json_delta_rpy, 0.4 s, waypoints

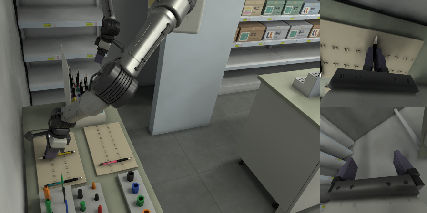R 303 -221 143, 31 -4 -95, 13 99 0, 94. L 464 378 29, 33 10 -94, 29 -96 0, 8. Base. Camera 249 1186 871, -17 -79 -59, -98 12 12

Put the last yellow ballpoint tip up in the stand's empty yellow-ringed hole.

{"right": {"position": {"x": 0.1, "y": 0.2, "z": 0.0}}, "left": {"position": {"x": -20.1, "y": -17.0, "z": 37.4}, "rotation": {"roll": 0.8, "pitch": -6.6, "yaw": -1.6}, "grip": 0.00}}
